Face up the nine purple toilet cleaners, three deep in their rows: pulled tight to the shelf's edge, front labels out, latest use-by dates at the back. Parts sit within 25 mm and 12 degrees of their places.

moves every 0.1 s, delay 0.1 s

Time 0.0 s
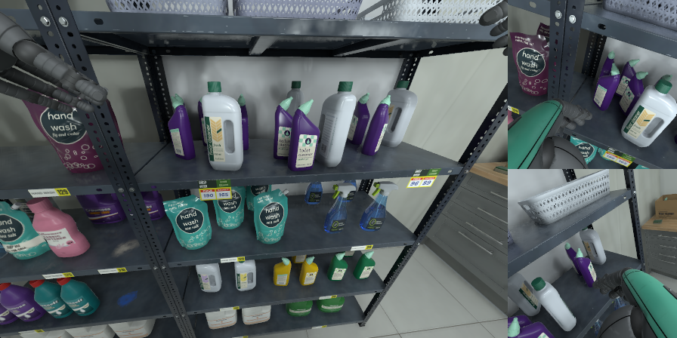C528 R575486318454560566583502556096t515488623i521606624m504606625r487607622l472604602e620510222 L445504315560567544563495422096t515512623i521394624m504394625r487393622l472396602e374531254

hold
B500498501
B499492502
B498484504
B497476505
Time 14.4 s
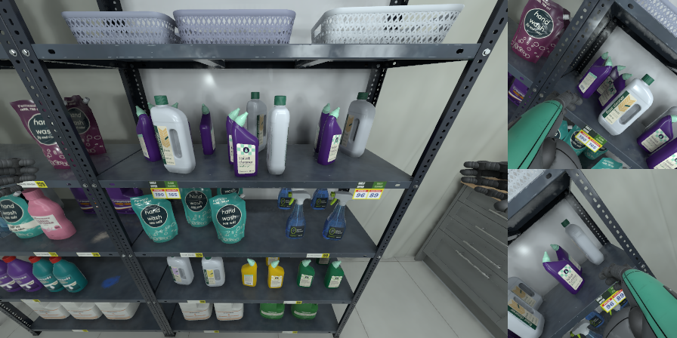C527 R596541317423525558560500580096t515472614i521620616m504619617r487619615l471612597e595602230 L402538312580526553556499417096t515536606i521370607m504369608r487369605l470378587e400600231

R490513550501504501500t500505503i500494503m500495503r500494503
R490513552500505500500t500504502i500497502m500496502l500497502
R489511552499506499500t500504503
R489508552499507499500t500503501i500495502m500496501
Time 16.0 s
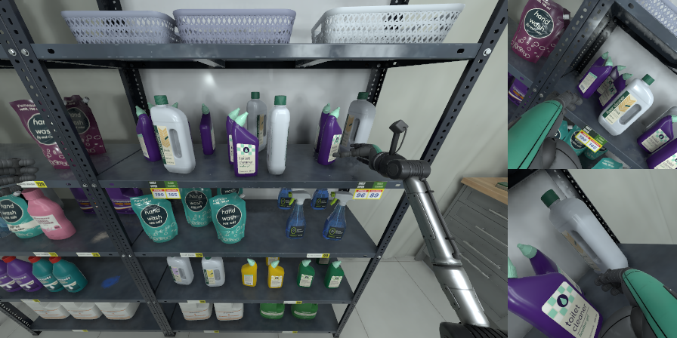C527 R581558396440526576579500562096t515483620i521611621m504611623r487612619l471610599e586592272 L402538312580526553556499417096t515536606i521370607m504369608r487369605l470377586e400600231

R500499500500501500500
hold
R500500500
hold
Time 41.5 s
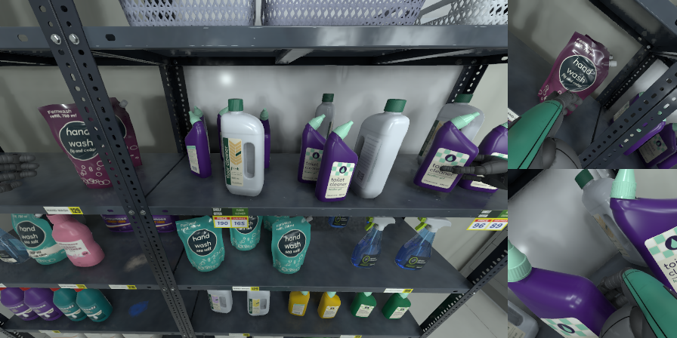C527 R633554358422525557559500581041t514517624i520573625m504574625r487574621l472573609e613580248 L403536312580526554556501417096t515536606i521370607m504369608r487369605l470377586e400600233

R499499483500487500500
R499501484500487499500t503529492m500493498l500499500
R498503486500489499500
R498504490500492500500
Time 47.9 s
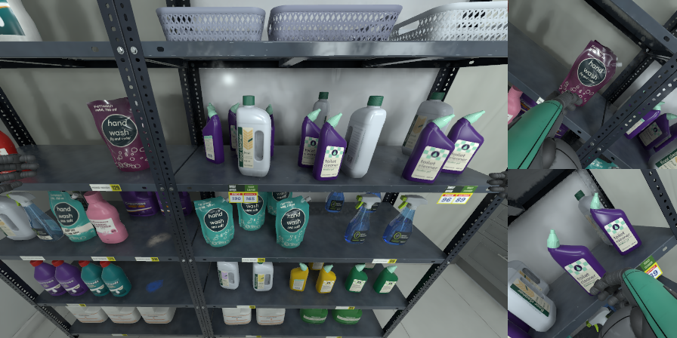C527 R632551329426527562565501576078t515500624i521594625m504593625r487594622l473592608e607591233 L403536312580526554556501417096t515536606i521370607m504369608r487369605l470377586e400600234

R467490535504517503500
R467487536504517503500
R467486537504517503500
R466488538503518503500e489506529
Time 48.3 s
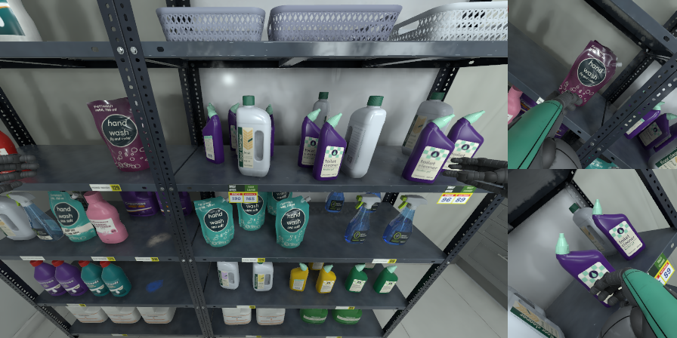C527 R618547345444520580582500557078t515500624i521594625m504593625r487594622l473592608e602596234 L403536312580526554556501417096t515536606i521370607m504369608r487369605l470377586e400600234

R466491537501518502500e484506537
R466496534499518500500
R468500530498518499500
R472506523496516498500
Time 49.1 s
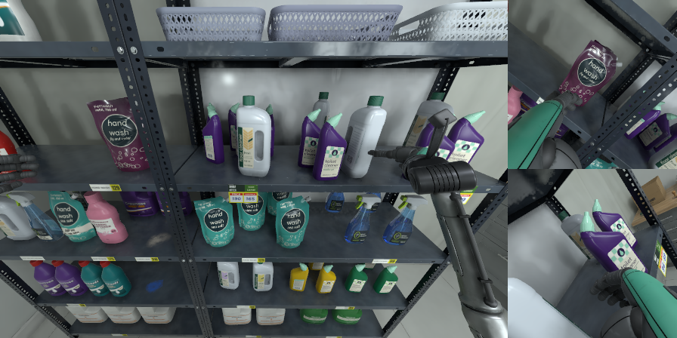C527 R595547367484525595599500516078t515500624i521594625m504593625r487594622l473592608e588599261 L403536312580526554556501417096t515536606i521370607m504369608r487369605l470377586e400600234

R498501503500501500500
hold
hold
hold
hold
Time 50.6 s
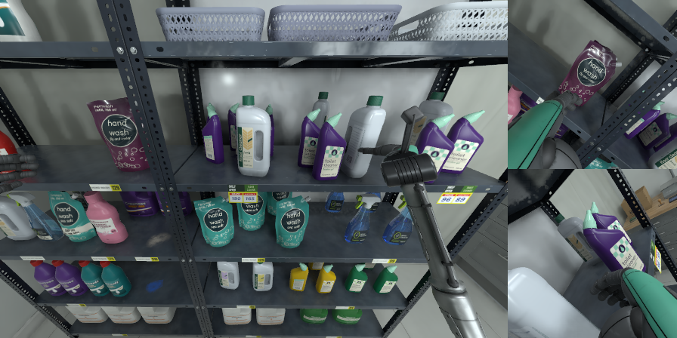C527 R590546371494526596600500506078t515500624i521594625m504593625r487594622l473592608e583598267 L403536312580526554556501417096t515536606i521370607m504369608r487369605l470377586e400600234

R493500529500503500500
R498500527
R501500523e498489513
R501499518
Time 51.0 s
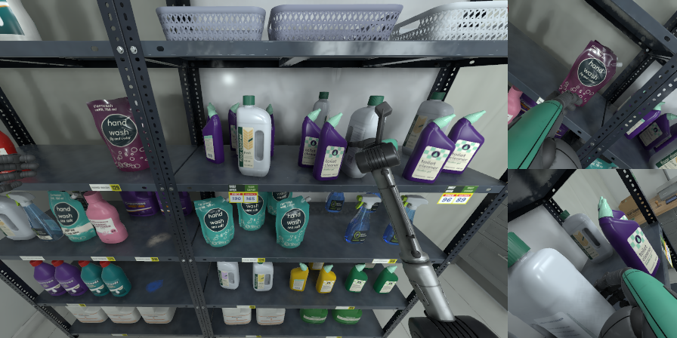C527 R588546383497526597600500503078t515500624i521594625m504593625r487594622l473592608e578593276 L403536312580526554556501417096t515536606i521370607m504369608r487369605l470377586e400600233

R500499510
hold
hold
hold
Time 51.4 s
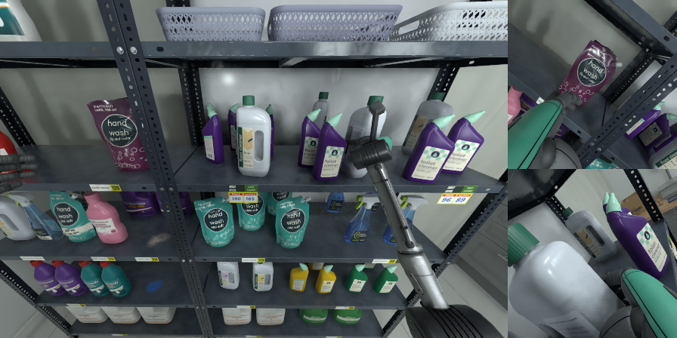C527 R588546387497526597600500503078t515500624i521594625m504593625r487594622l473592608e577591279 L403536312580526554556501417096t515536606i521370607m504369608r487369605l470377586e400600233

R501500500t500503500i500498500m500497500r501497500l499496501
R501500501t500509500i500492500m500492500r501492500l499491501
R500500502t500512500i500488500m500488500r500488500l499488500
Rt500512500i500488500m500488500r500488500l500492499
Rt500511500i500488500m500488500r500488500l500498499
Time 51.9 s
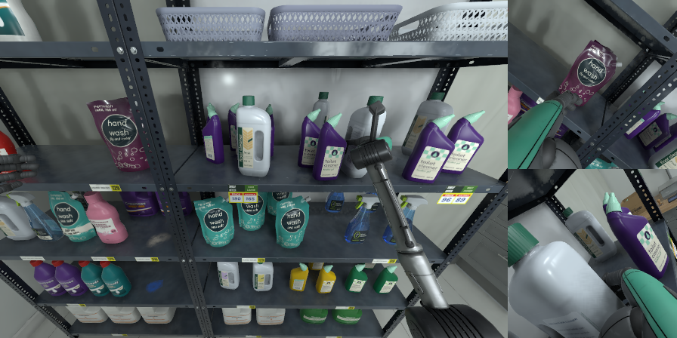C527 R588546387497526597600500503063t515508624i521586626m504586626r488586622l473582610e577591279 L403536312580526554556501417096t515536606i521370607m504369608r487369605l470377586e400600234

Rt500506500i500499500m500500499r500499500
R499499500499500501500t501521498i499494500m500498499r500498500l500501500
Rt502535493i499488498m500495498r500496499
R500500500t503537492i499484498m500492499r500496499
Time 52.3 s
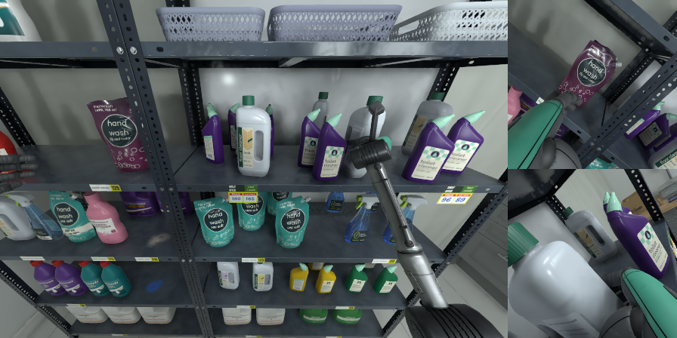C527 R587546388497526596600500503057t515510625i521582626m504582625r487582622l473581609e577591279 L403536312580526554556501417096t515536606i521370607m504369608r487369605l470377586e400600234

R501500500t503537491i500480497m500488498r500495499l500496501
Rm500487498
hold
Rl501498500
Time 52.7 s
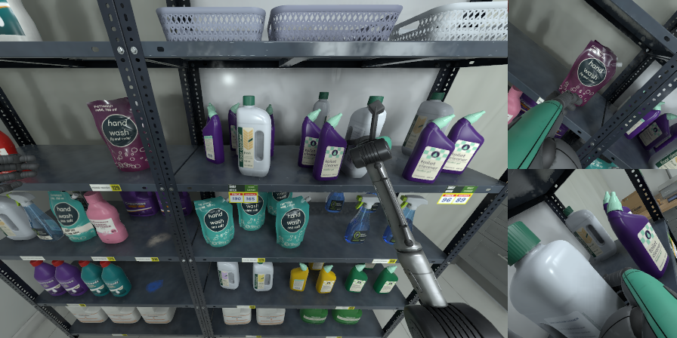C527 R588546388497526596600500503055t515512625i521581626m504582625r487582622l472581609e577591279 L403536312580526554556501417096t515536606i521370607m504369608r487369605l470377586e400600234

hold
hold
R500497500
R500494500501500500500
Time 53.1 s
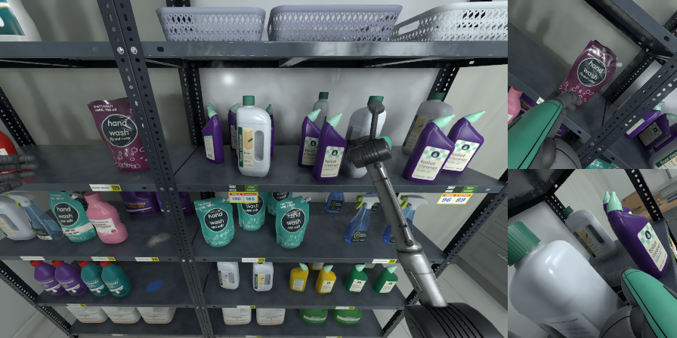C527 R588546388497527596600500503055t515512625i521581626m504582625r487582621l473581609e577591279 L403536312580526554556501417096t515536606i521370607m504369608r487369605l470377586e400600234

R500493500
R500494499
hold
hold
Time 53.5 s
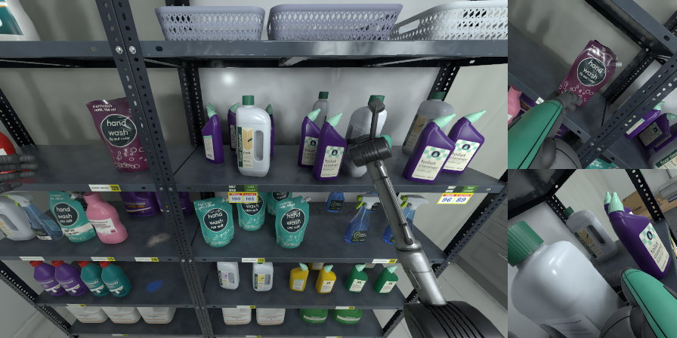C528 R588545388497526596600500503055t514512625i521581626m503582626r487582622l472581609e577590279 L403536312580526554556500417096t515536606i521370607m504369608r487369605l470377586e400600233

R504496501500496500500
R510496506500493500500
R513496508501491500500
R512495507501491500500
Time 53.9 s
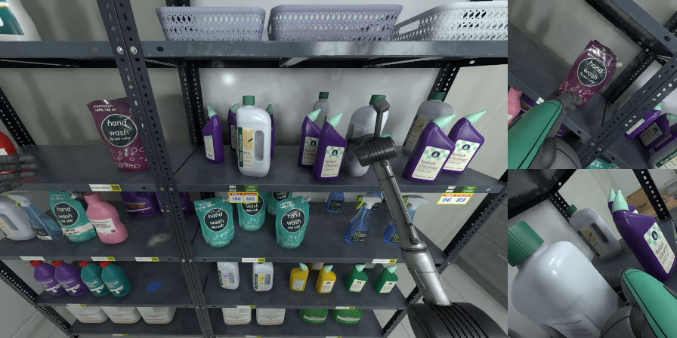C527 R590545389492526596600500508055t514512625i521581626m503582626r487582622l472581609e579590279 L403536312580526554556500417096t515536606i521370607m504369608r487369605l470377586e400600233

R509496505500493499500t505537491l500498500
R506496503500495499500
R502498501500497500500
R500501499
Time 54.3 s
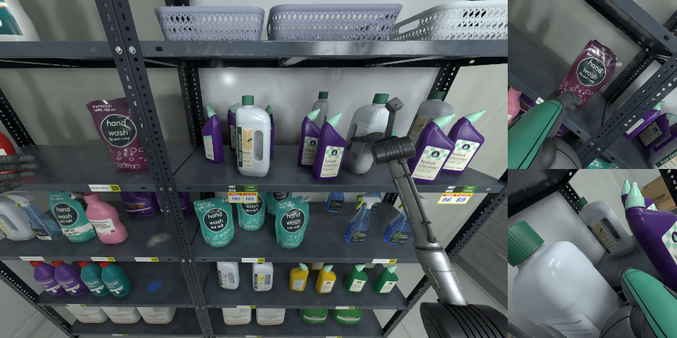C527 R593545393482526595598500519055t514512625i521581626m503582626r487582622l472581609e582588278 L403536312580526554556501417096t515536606i521370607m504369608r487369605l470377586e400600233

hold
Rl500497500
R499498498
hold
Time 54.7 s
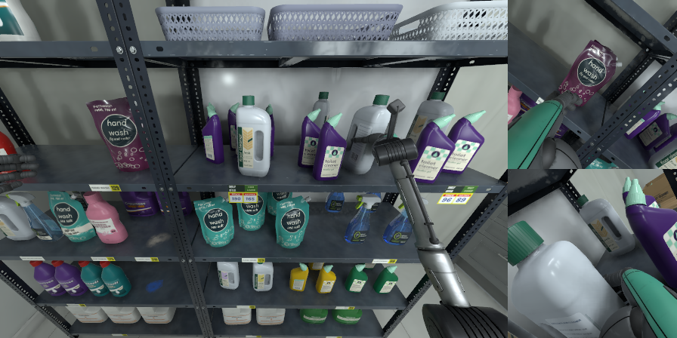C527 R594546393481525595598500520055t514512625i521581626m503582626r487582622l472581609e583589277 L403536312580526554556500417096t515536606i521370607m504369608r487369605l470377586e400600233

R499499499t503529494i500485498m501491498r501496500
R499499498t501510500i500495500m500497500r500499500l500499500
R499498497t500499500i500501500m500501500r500501500l500501500
R500497496t500499500r500502500l500502500
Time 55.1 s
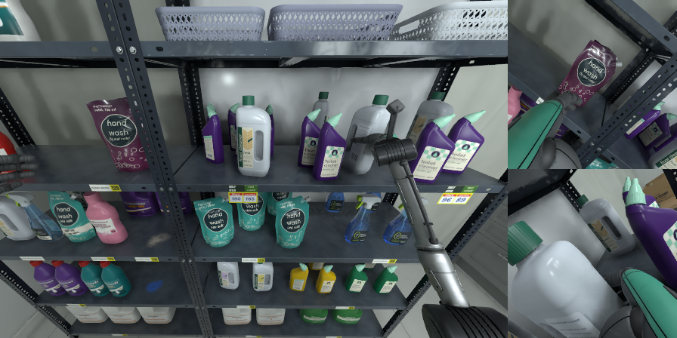C527 R593546393481525595598500520056t514511625i521581626m504582626r487582622l472580609e583589277 L403536312580526554556500417096t515536606i521370607m504369608r487369605l470377586e400600233

R501497497t501499500i500502500m500502500r500502500l500502500
R501498497t501499500i500502500m500503500r500503500l500503500
R500499496t500494500i500506500m500505500r500506500l500507500
R501500488500501500500t501490500i500511500m500510500r500510500l501508500e506504492
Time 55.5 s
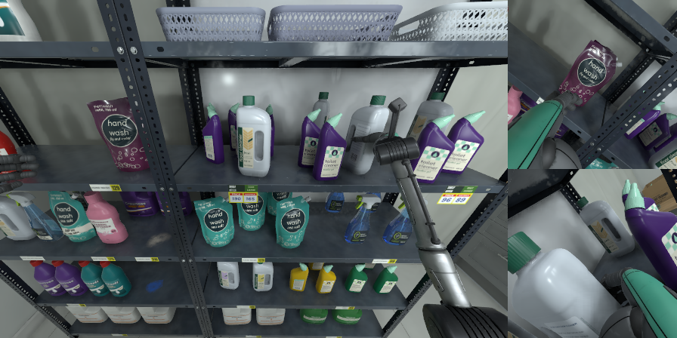C527 R594544392481525595598500520061t514508625i521584626m503584626r487584622l472583609e583589278 L403536312580526554556501417096t515536606i521370607m504369608r487369605l470377586e400600234

R502501478500502500500t501487500i500515500m501514500r500514500l501510498
R504501469499503500500t501492499i500510499m501510499r500510500l501507497
R504500464i500503499r501504500l500507497
R503500467500500499500l499504498
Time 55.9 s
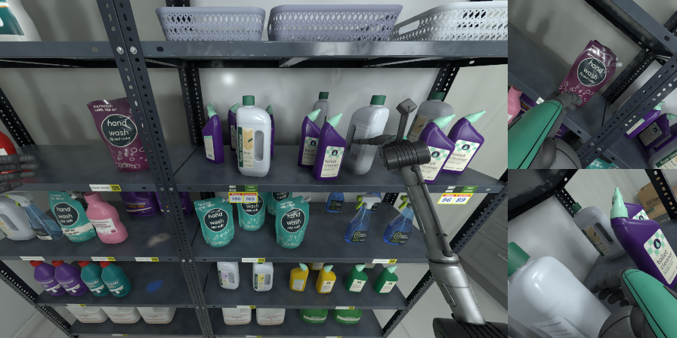C527 R595544383484526595599500517087t515496625i521599626m504597626r487598622l473594607e585592273 L403536312580526554556501417096t515536606i521370607m504369608r487369605l470377586e400600233

R502500474500498499500e510508481
R501500485m500499500
hold
hold
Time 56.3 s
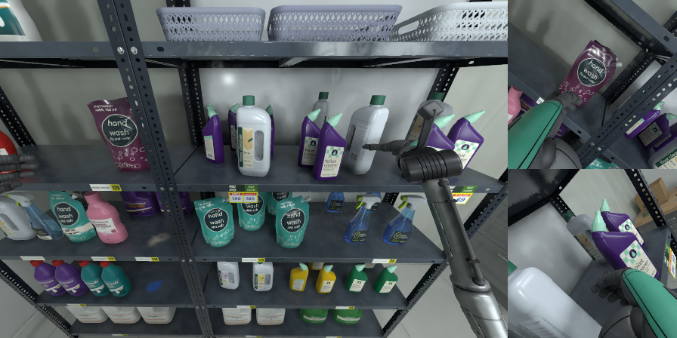C527 R596544372483526595598499518087t515496624i521598625m504598625r488598622l473595607e588595266 L403536312580526554556501417096t515536606i521370607m504369608r487369605l470377586e400600234

R500500501
R499501500t500499500i500501500m500501500r500501500l499504498
R492507498t500494500i500504501m500507501r500507500l500506497
R483514496t500489497i500512497m500512498r500512498l499514492
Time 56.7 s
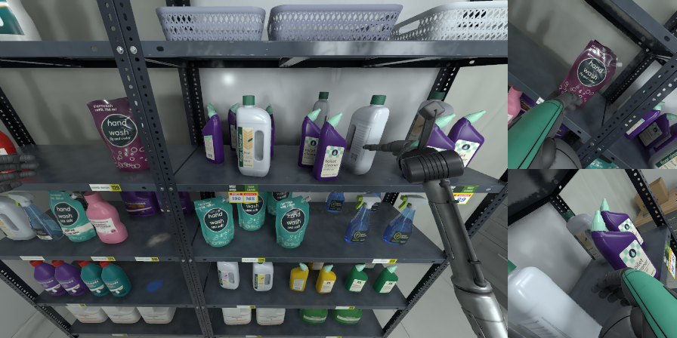C527 R596544372483526595598499518087t515495624i521598625m504598625r488598622l473595607e589595265 L403536312580526554556501417096t515536606i521370607m504369608r487369605l470377586e400600233

R474520494t500489496i500511496m500512497r500512497l499512493
R469523494500501501500l499509494
R466520495m500503499l499506496e485511492
R467515496l499504498e487508496
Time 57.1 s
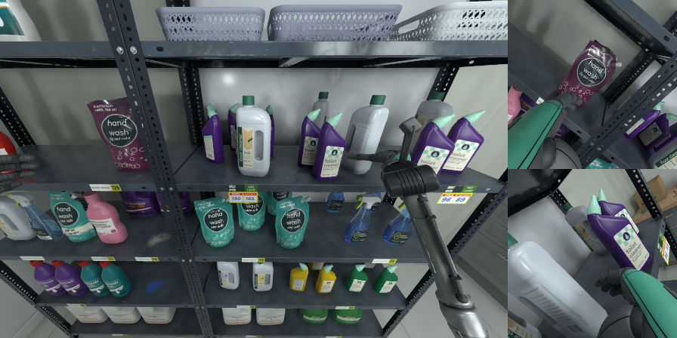C527 R586552370483526595598500517096t515483620i521609622m504611623r488611619l473605601e583601262 L403536312580526554556501417096t515536606i521370607m504369608r487369605l470377586e400600234

R472510498500501500500l499504498e488505500
R478506499l500500499
R487501500
Rl500501499
